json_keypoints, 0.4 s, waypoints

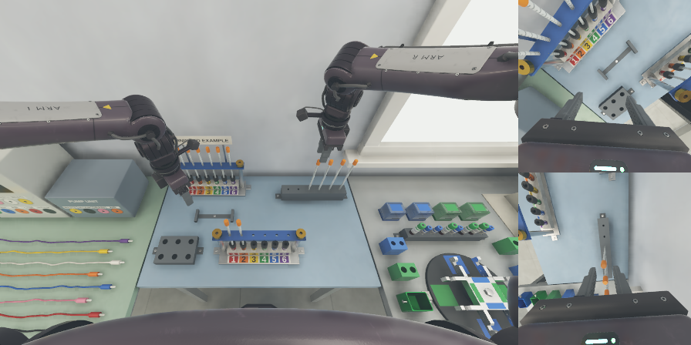R 573 -197 1108, 0 0 -100, 100 0 0, 30. L 476 239 1042, 0 0 -100, -75 -66 0, 80. Base. Head 0 52. Camera 132 1 1584, 61 0 -79, 0 -100 0
{"right": {"points": [573.4, -197.1, 1228.4, 548.1, -197.4, 1108.4, 598.5, -197.4, 1108.3]}, "left": {"points": [476.4, 239.2, 1161.7, 438.6, 206.4, 1041.8, 513.6, 272.2, 1041.7]}, "base": [0.0, 0.0, 0.000], "head": [0.000, 0.907]}

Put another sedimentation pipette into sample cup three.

{"right": {"points": [571.7, -193.7, 1200.5, 546.4, -194.1, 1080.6, 596.8, -194.1, 1080.5]}, "left": {"points": [476.7, 239.1, 1161.7, 438.8, 206.4, 1041.7, 513.8, 272.3, 1041.6]}, "base": [0.0, -0.1, 0.000]}
